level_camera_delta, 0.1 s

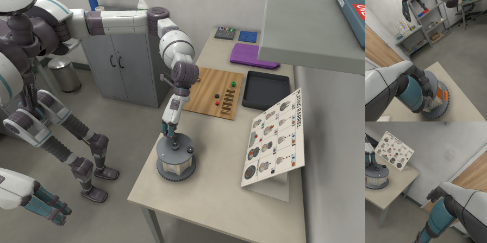R -361 504 193, 0 100 0, 96 0 -27, 119, tips 21 -14 152, 30 130 154, 6 130 155. L -55 681 577, -1 100 1, 31 0 95, 20, tips 22 -37 152, 35 -78 154, 8 -77 154. Base. Camera 844, -1 73 68, 100 2 0

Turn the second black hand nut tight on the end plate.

R500500500i500500500m500500500 L499490500499466499510t500504500i499493500m500493500 B500500500
